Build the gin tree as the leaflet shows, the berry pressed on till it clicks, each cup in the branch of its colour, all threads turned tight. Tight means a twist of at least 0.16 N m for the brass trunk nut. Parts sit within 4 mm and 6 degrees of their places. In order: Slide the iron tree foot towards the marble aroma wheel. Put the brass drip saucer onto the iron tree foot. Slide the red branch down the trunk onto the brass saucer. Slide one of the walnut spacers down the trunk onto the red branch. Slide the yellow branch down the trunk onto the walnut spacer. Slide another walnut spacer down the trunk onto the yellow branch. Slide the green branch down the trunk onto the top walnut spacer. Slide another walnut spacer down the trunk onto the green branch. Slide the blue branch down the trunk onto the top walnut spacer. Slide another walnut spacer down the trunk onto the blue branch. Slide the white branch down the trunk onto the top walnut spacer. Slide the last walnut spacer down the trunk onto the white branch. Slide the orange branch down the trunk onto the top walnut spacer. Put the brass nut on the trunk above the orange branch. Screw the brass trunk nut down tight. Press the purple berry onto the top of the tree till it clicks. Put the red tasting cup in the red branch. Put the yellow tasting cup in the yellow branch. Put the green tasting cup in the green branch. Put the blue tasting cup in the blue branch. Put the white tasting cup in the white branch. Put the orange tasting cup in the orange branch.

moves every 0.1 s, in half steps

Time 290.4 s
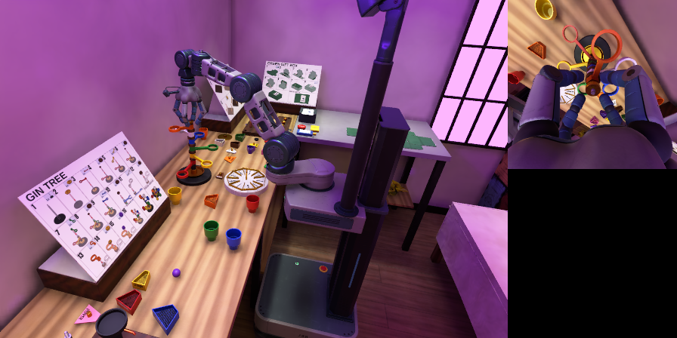C531 R436626563499600500518500598046t500467658i532500657m500532657r468500657e497577528

R499500502500390500500
R500500500500388500500e495506502
R500500500500388500500
R500498500500390500500
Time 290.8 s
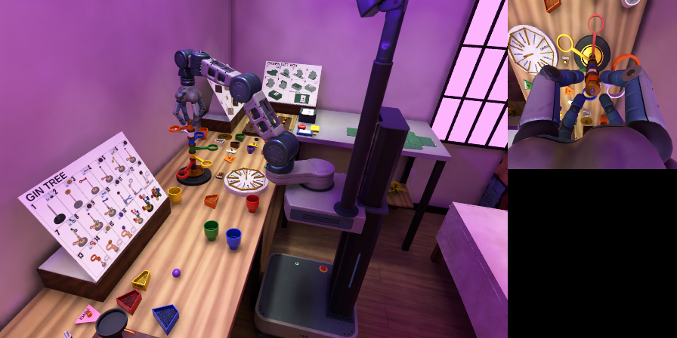C531 R436626563499600499433500574046t500467658i532500657m500532657r468500657e497577528

R500498500500390500500
R500500500501390498500
R500500500501390498500
R502500501500390500500e497500501
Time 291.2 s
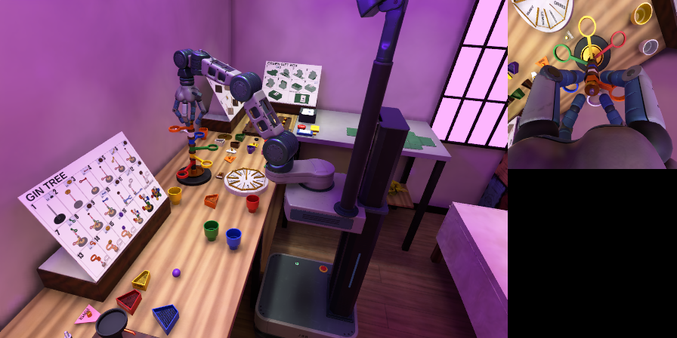C531 R436626563501600500401501512046t500467658i532500657m500532657r468500657e497577530

R500500500498390499500
R499500497500390500500
R499500502500390500500
R501500503500390500500
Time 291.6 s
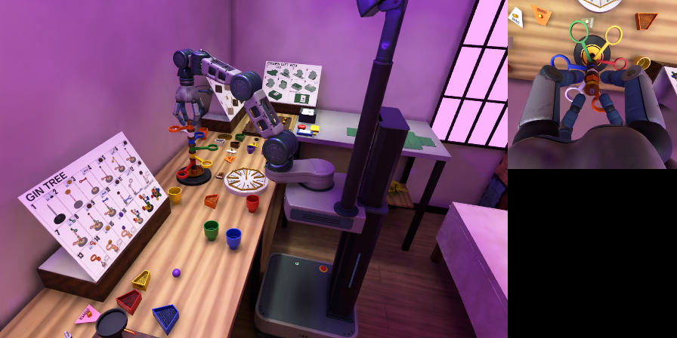C531 R436626563501600500430501429046t500467658i532500657m500532657r468500657e498576530

R501500498500390500500
R501498498500390500500
R502498501500390500500e509492510
R499500502500390500500
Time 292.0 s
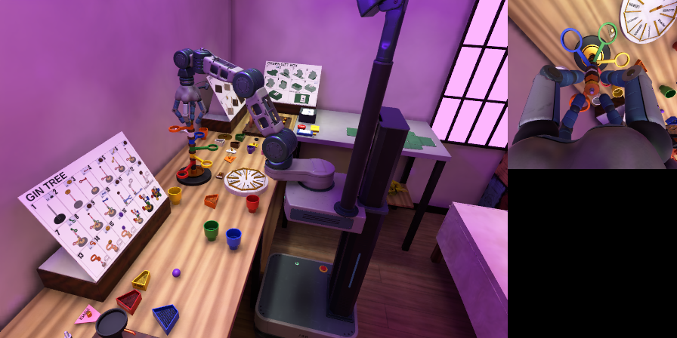C531 R436626563501600501504501400046t500467658i532500657m500532657r468500657e500574533

R498502499500408500500
R500500500500450500500
R502500501497484501500
hold
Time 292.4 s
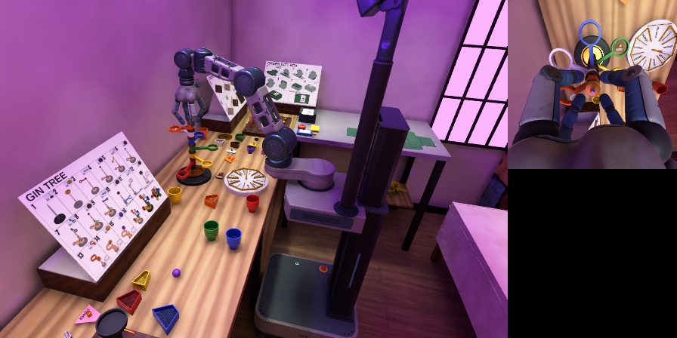C531 R436626563501600501546501411046t500467658i532500657m500532657r468500657e501573535

R502500501500502500500
hold
hold
Rt500504500i498500500m500496500r503500500
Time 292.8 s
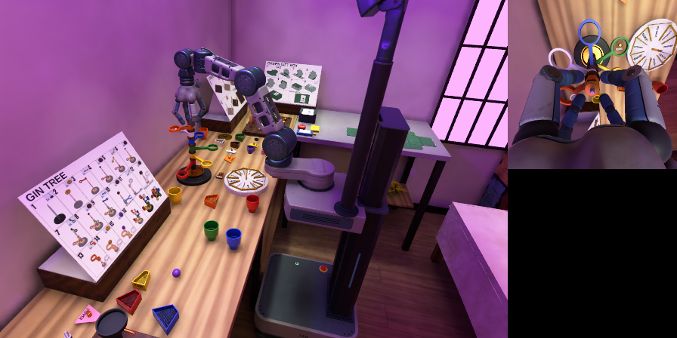C531 R436626563501600501545501411046t500467658i532500657m500532657r468500657e501573535

R500500500t500512500i489500500m500488500r511500500
Rt500512500m500488500r511500500
Rt500511500i489500500m500489500r512500500
Rt500503500i496500500m500495500r505500500
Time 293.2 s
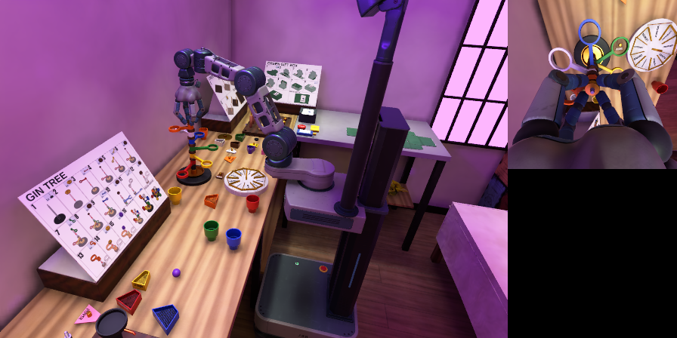C531 R436626563501600501545501411026t500478658i523500657m500522658r477500657e501573535

Rt500502499i499500500m500499499
Rt500509496i489500495m500488494r511500495
Rt500517491i478500488m500477487r522500488
R500500500500502500500t500522488i471500482m500470482r529500482
R500500500500536500500i472500483e495504487
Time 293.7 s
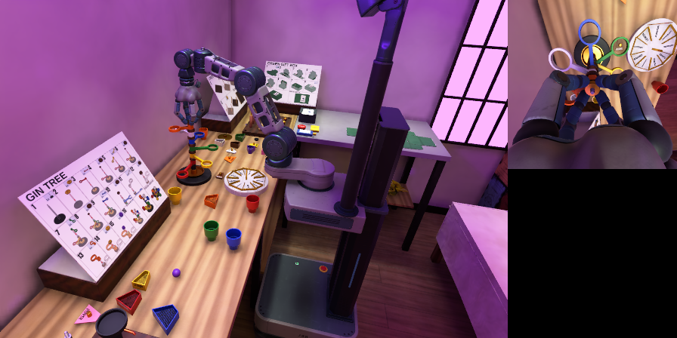C531 R436626563501600501545501411021t500480657i520500657m500520657r480500657e501573535

R500500500500580500500t500521488i470500481m500469480r529500481
R501498498500604500500t500522487i469500480m500467478r531500479
R500498500500610500500t500523487i468500479m500467478
R501498498500610500500r531500479e490512487
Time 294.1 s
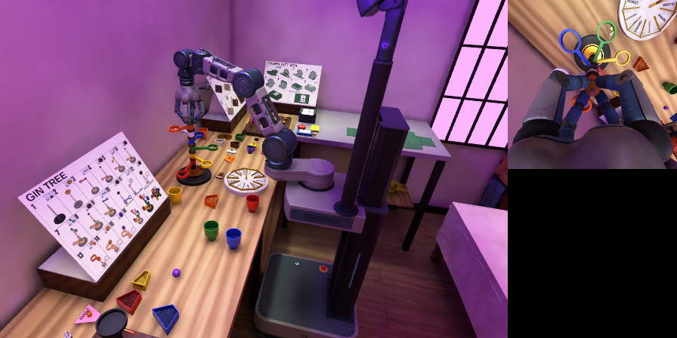C531 R436626563501600500479500402019t500481656i519500656m500519657r481500656e499574532

R501498498500610500500
R501498498501610498500
R501498498501610498500
R501498498500610500500
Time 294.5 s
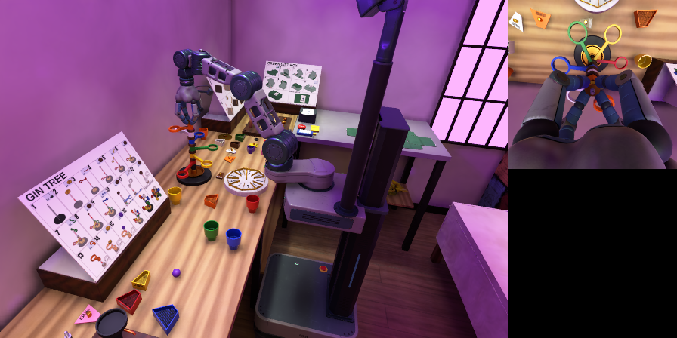C531 R436626563501600500415501448019t500481657i519500656m500519657r481500656e498576530

R501498498500612500500e493508491
R500498500500612500500
R500498500500610500500
R500498500500610500500
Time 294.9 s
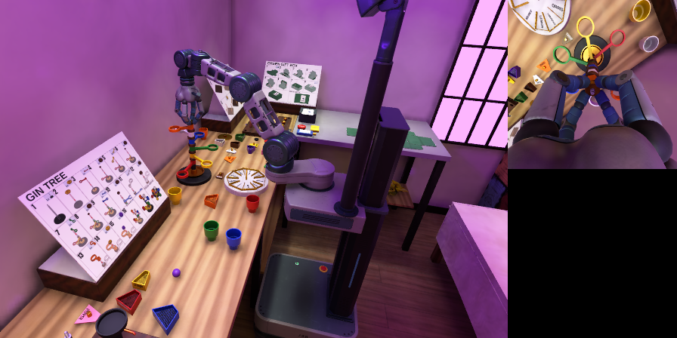C531 R436626563500600499401501517019t500481656i519500656m500519657r481500656e497577529

R500498500500610500500
R500498500500610500500e498504495
R500498500500610500500
R500498500500612500500
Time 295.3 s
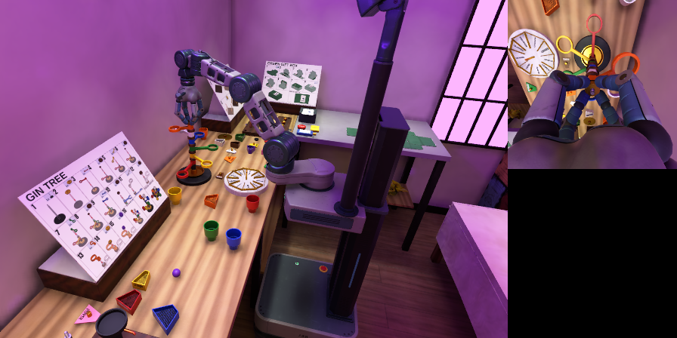C531 R436626563500600499453501588019t500481656i519500656m500519657r481500656e497578528

R500498500500610500500
R500498500500610500500e502502496
R500498500500610500500
R500498500500612500500
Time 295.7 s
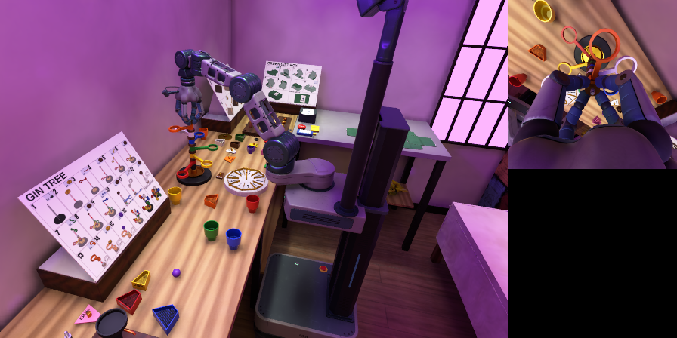C531 R436626563499600500532501595019t500481656i519500656m500519657r481500656e497577528

R500498500500612500500
R500498500500610500500e500506496
R500498500500610500500
R500498500500612500500
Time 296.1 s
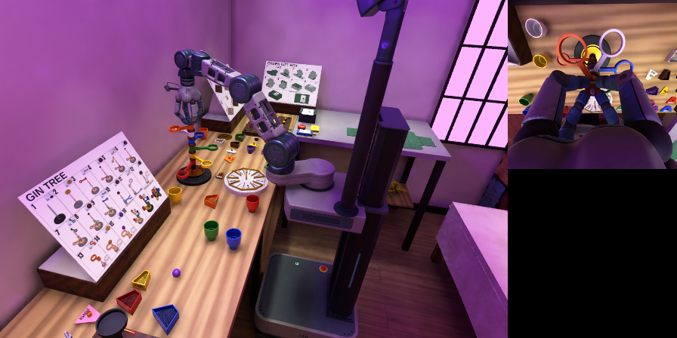C531 R436626563499600500591500542019t500481656i519500656m500519657r481500656e497578527

R500498500500608500500
R500498500502574501500e499508497
R500498500502532501500
hold
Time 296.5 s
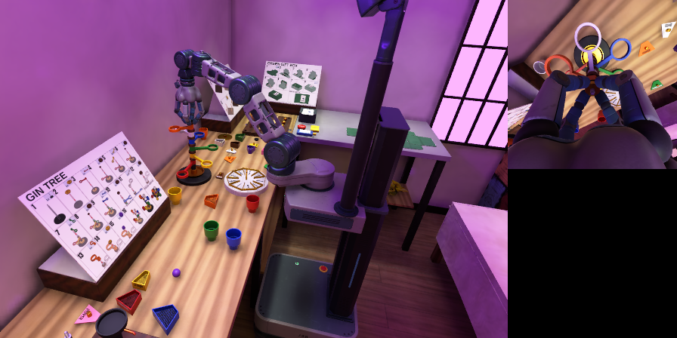C531 R436626563499600501599501490019t500481656i519500656m500519657r481500656e496579527

hold
Rt500518490i473501483m500471482r527501483
Rt500508497i488500494m500487494r512500494
Rt500499500i501500500m500501500r499500500
Rt500497500i503500500m500503500r497500500
Rt500496500i504500500m500504500r496500500
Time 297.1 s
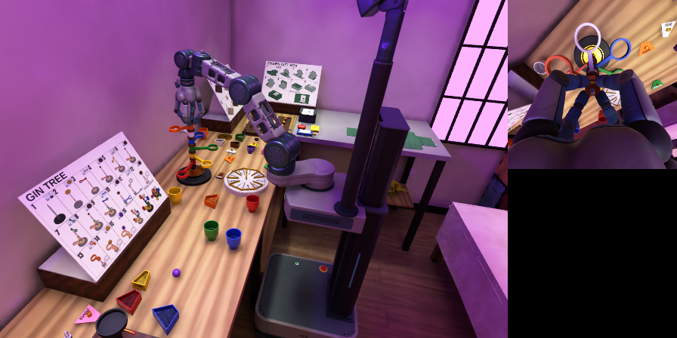C531 R436626563499600501599501489023t500479657i521500657m500522657r479500657e497579527

Rt500488500i511500500m500511500r489500500
Rm500511500r489500500
Rm500508500
hold
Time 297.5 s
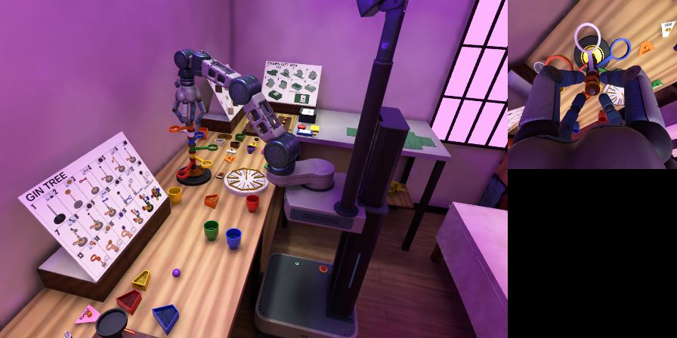C531 R436626563499600501599501489043t500469657i530500657m500531657r470500657e496579527

Rr499500500
R503500499500496500500
R503500499500464500500
R500500500500420500500i500500501r500500501
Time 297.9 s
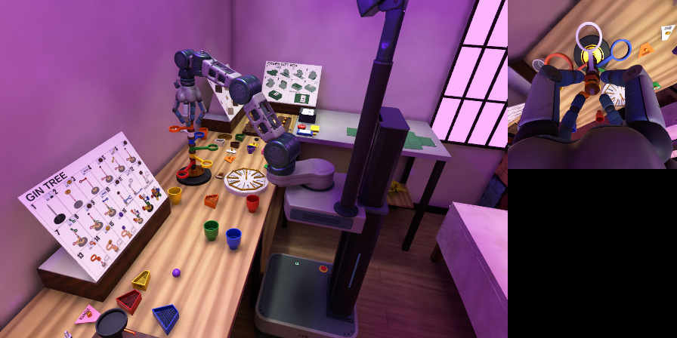C531 R436626563499600501600501499046t500467657i532500657m500533657r467500657e497579527

R499500502500396500500
R499500502500390500500e499498502
R500500500500390500500
R501498498500390500500
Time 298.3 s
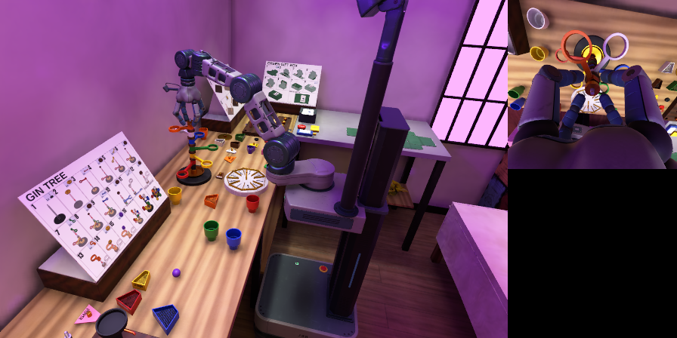C531 R436626563499600500571501570046t500467657i532500658m500533657r467500658e497577527

R502500501500390500500
R499500502500388500500
R500500500501388498500
R500500500501390498500e495504502
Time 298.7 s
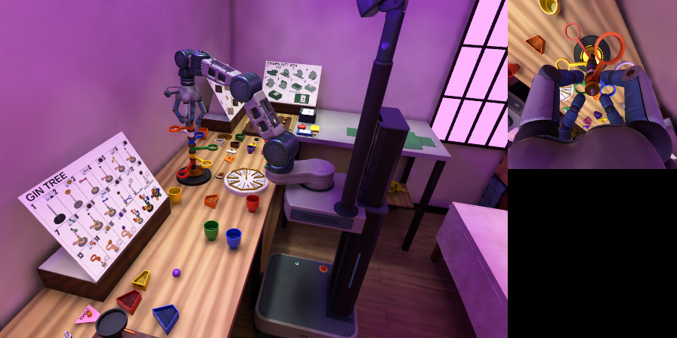C531 R436626563499600500497500600046t500467657i532500658m500533657r467500658e498577528

R502498501498390499500
R499500497500390500500
R499502502500390500500
R501500503500390500500
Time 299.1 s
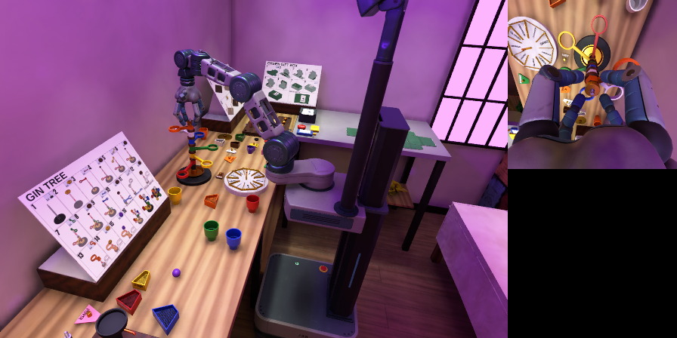C531 R436626563500600499426500567046t500467657i532500658m500533657r467500658e497577528

R500498500500390500500
R499500497500388500500e498502504
R500500500500390500500
R500500500500390500500
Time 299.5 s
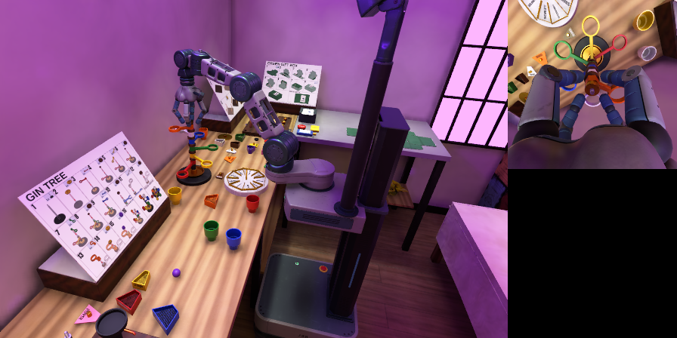C531 R436626563500600499400500492046t500467657i532500658m500533657r467500658e497577529

R500498500500390500500
R500500500500390500500
R500500500500390500500
R502500501500390500500
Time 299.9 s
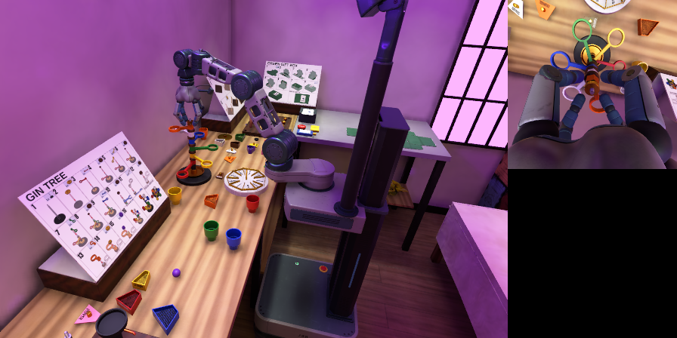C531 R436626563501600500438500422046t500467657i532500658m500533657r467500658e498575531

R502500501500390500500e506494507
R500500500500390500500
R498498499500390500500
R500498500500394500500
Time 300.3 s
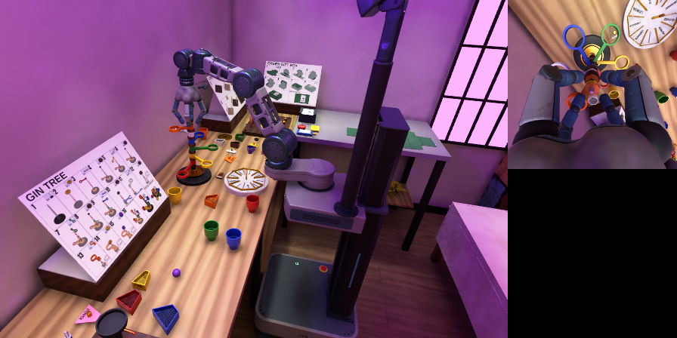C531 R436626563501600501514501401046t500467657i532500658m500533657r467500658e500574533

R501500503500428500500
R501502498500470500500
hold
hold
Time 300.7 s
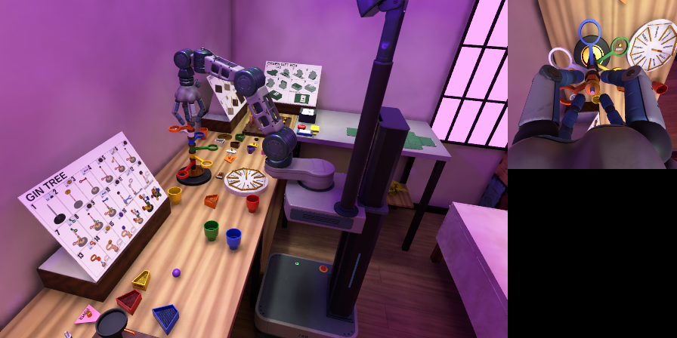C531 R436626563501600501546501411046t500467657i532500658m500533657r467500658e501573535

hold
hold
Rt500503501i496500500m500497501r504500500
Rt500511501i487500500m500489501r513500500
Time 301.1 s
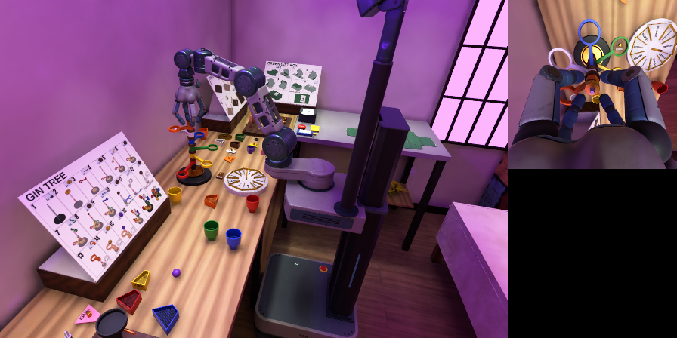C531 R436626563501600501545501411044t500469658i531500658m500531658r469500658e501573535

Rt500512500m500488500
hold
Rt500507497i491500496m500490496r509500496
Rt500513493i480500489m500480489r520500489
